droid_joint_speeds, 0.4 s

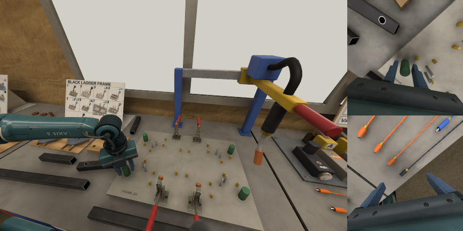R joints 103 126 -99 129 -95 95 -147, 192 -496 73, 1 0 -100, -50 -87 0, 110. L joints 102 66 -112 130 -93 78 -82, 342 249 45, 0 -1 -100, 57 -82 0, 36. Torso joints 378. Base. Camera 117 17 465, 83 16 -54, 19 -98 0

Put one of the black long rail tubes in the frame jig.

[0.00, 0.00, 0.00, 0.00, 0.00, 0.00, 0.00, 0.00, 0.16, 0.14, 0.13, 0.04, 0.20, 0.20, 0.00, 0.67, 0.000, 0.000, 0.000, 0.000]
